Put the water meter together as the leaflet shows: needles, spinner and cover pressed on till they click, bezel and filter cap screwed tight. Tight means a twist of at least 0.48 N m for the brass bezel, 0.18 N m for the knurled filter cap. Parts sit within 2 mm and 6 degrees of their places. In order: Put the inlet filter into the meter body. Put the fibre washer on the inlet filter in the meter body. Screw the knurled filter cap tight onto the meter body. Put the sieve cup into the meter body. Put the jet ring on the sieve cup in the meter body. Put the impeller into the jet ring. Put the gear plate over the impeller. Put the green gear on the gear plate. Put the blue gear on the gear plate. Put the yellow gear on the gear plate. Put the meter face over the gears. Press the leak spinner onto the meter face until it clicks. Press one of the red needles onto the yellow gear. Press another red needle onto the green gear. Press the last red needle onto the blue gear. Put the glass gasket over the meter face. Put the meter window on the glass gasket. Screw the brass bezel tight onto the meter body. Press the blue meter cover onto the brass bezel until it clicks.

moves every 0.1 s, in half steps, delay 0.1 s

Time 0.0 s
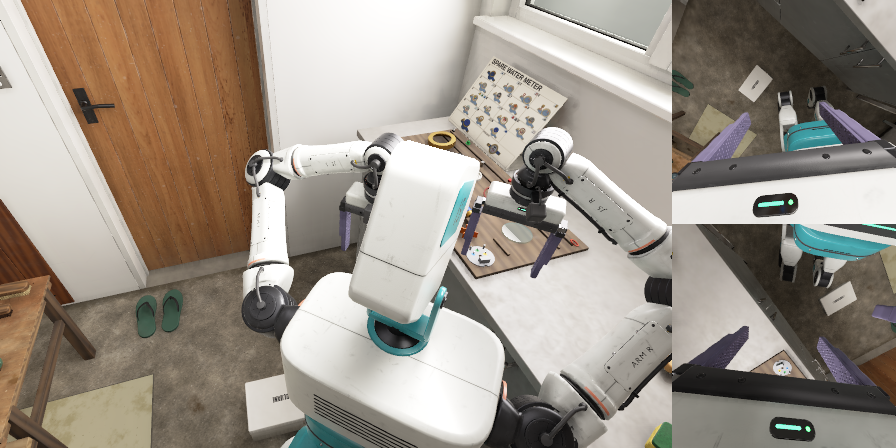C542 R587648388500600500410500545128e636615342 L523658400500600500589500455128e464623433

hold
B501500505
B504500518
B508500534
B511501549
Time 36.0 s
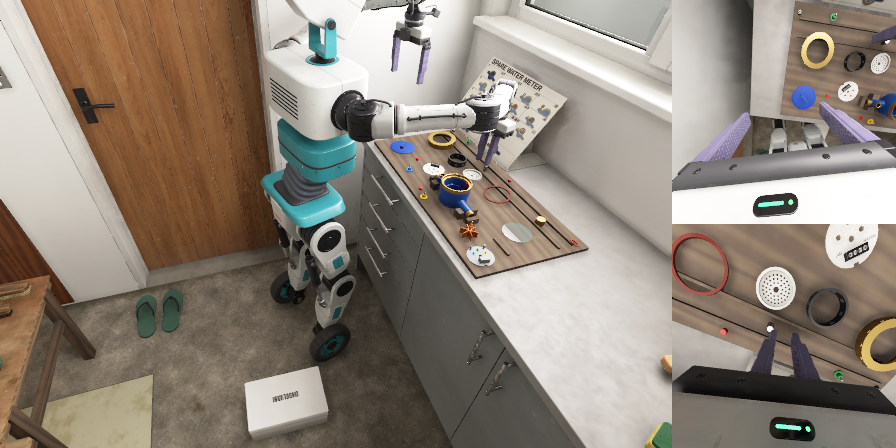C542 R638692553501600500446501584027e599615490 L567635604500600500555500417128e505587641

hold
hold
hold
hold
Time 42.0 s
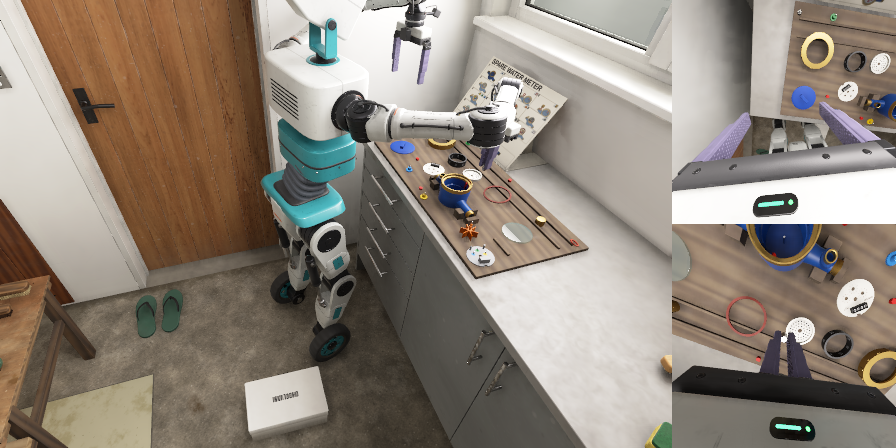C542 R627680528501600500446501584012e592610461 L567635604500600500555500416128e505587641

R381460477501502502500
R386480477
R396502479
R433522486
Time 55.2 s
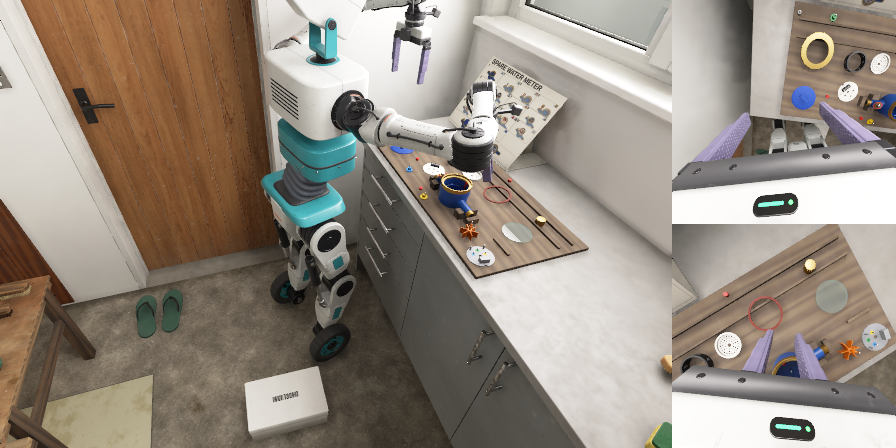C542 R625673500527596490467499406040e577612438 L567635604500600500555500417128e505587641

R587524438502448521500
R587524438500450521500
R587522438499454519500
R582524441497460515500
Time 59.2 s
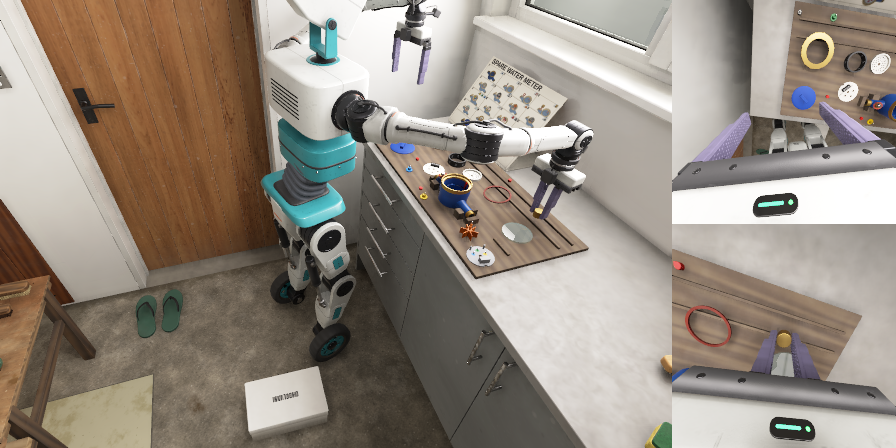C542 R656688477501600499552499415026e587614451 L567635604500600500555500417128e505587641

R437468543499402503500e477496469
R438476542500400504500e481496476
R442478540500398504500e482498480
R446480538499398503500e488498486
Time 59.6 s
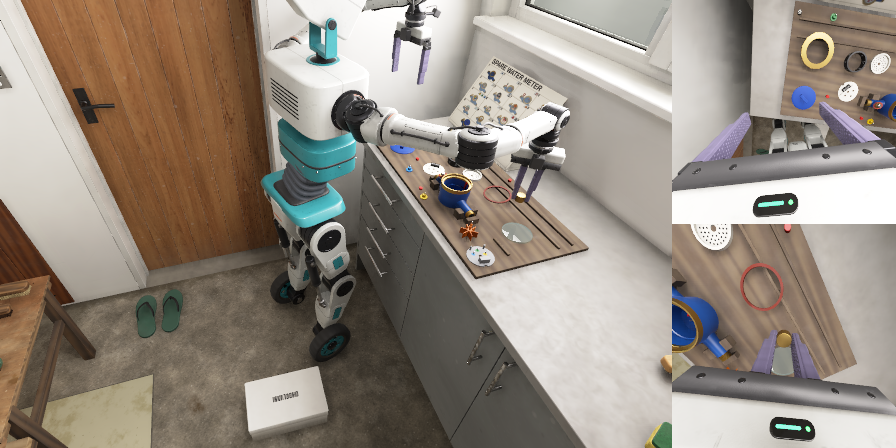C542 R643681486501600499596499473026e581613444 L567635604500600500555500417128e505587641

R446480535499400503500
R448480534499400503500
R449482536501400502500
R451482535501400502500
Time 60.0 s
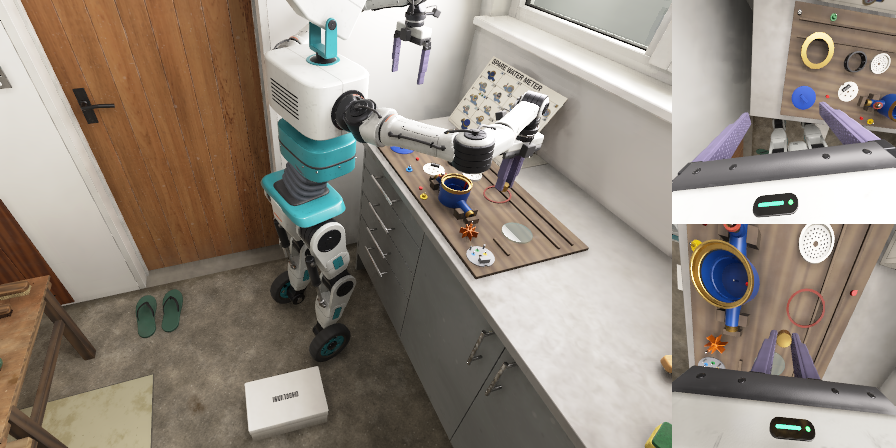C542 R632676494501600499588499547026e579613441 L567635604500600500555500417128e505587641

R450484534499400503500
R449486536499398503500
R447490537499398503500e502492504
R446492538499400503500e502488504
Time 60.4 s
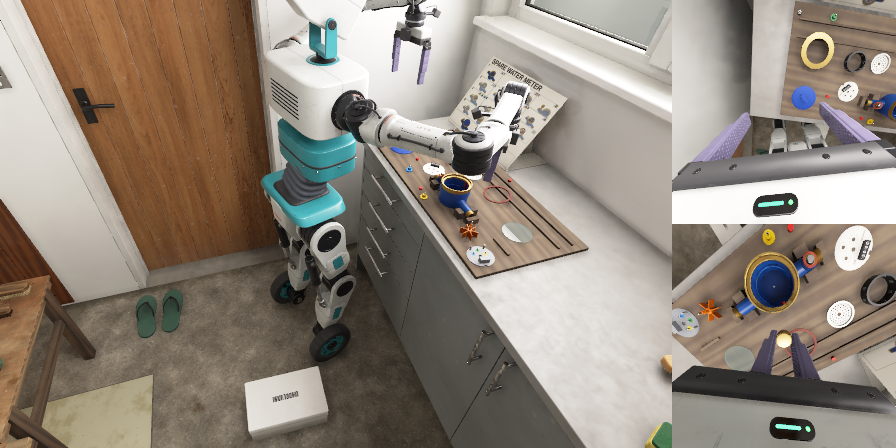C542 R621673502501600500530500595026e578614440 L567635604500600500555500417128e505587641

R444494539501400502500e503490505
R440496541500400500500
R435498544498400501500
R431500548499402503500
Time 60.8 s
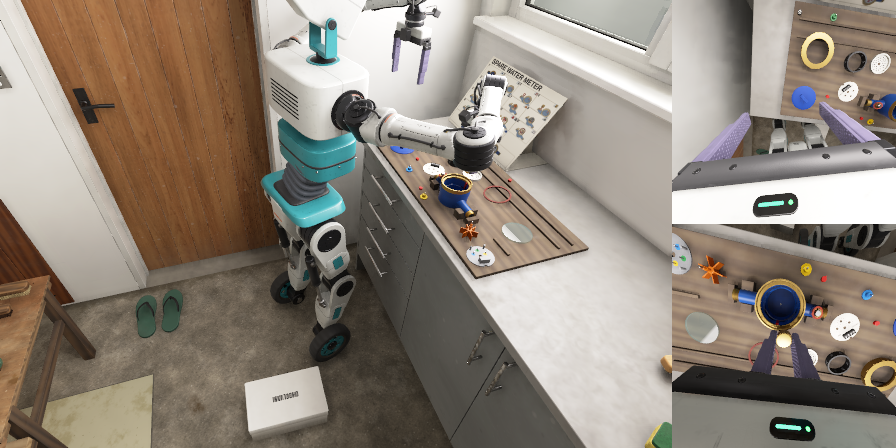C542 R608672511501600500456501590026e579612441 L567635604500600500555500417128e505587641

R430502551501408502500
R444508539501432502500
R463512524501460502500e508488514
R483510511501482502500
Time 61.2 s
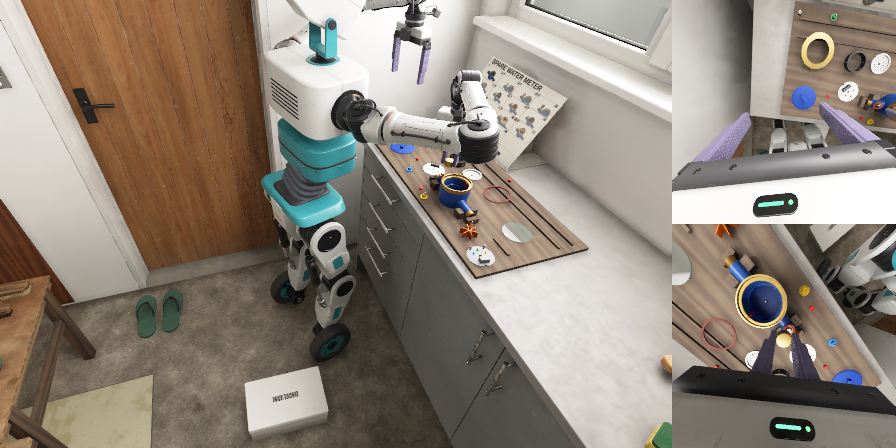C542 R595673520501600499414501550026e582610446 L567635604500600500555500417128e505587641

hold
hold
hold
R500514500
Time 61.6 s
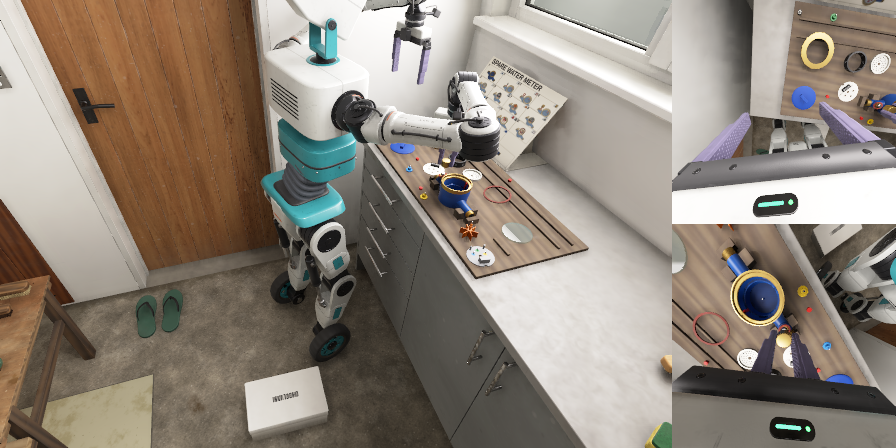C542 R593674521500600500411500546026e583608447 L567635604500600500555500417128e505587641

R500530500
R502538499500502500500
R502538499
R499530498
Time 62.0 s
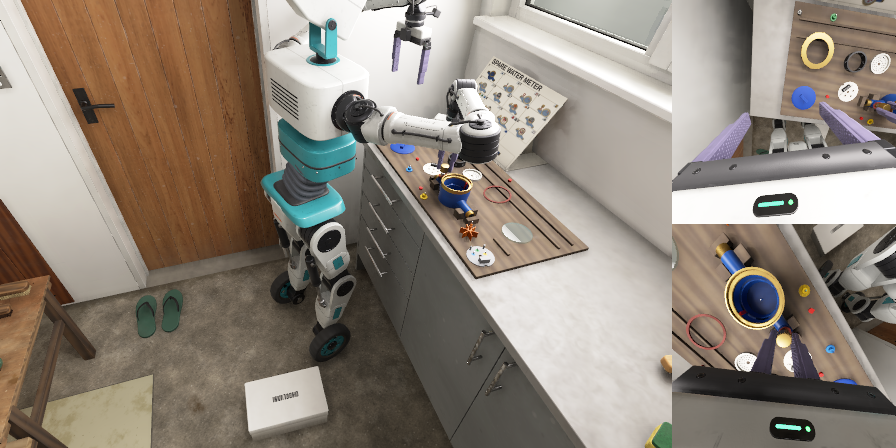C542 R594681521500600500412500547026e583610447 L567635604500600500555500417128e505587641

R497518499
R497514499501500502500
hold
R497514499
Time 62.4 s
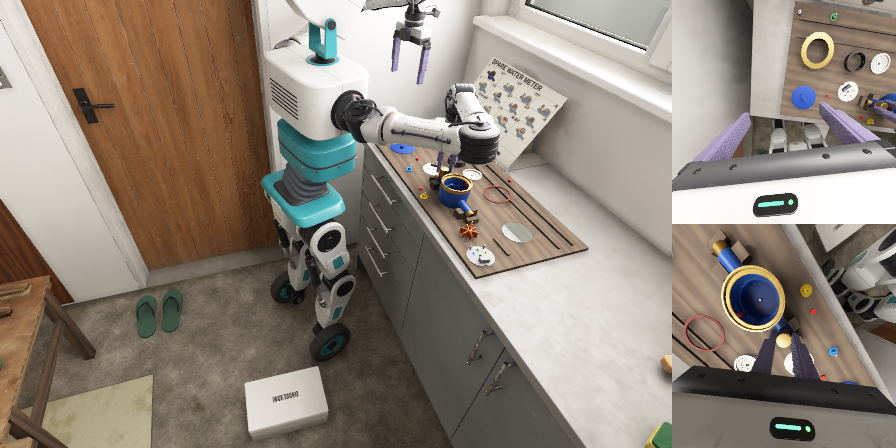C542 R594683521501600500412501547027e583611446 L567635604500600500555500417128e505587641

hold
hold
R496506502
R496502502
R494502501
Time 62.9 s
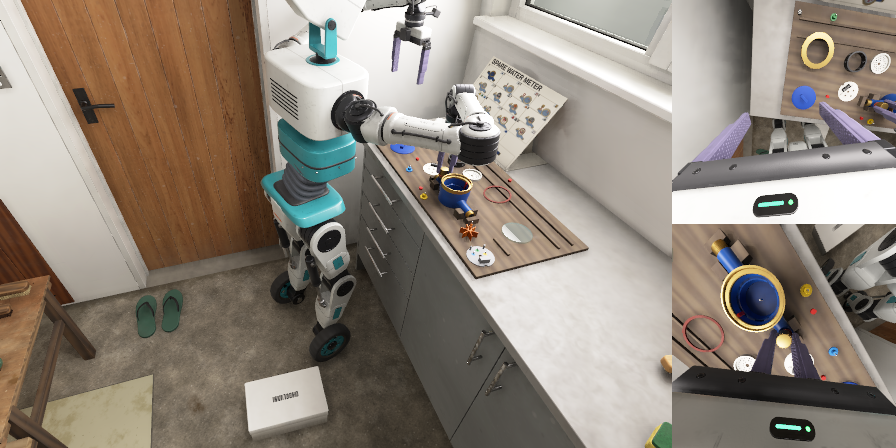C542 R594683521501600500412501547026e583611446 L567635604500600500555500417128e505587641

R495502498
R496502497
R503502496
R504502498
